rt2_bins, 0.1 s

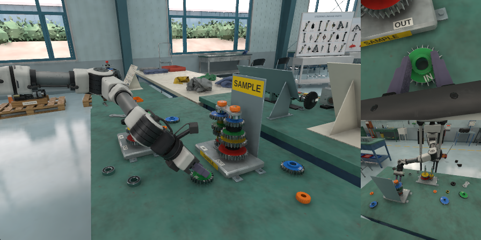R 741 -417 33, 67 -18 -72, -25 -97 1, 32. Base. Camera 382 -800 389, 56 75 -35, 79 -61 -3

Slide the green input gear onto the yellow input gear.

0 127 129 134 128 128 128 254 128 128 128
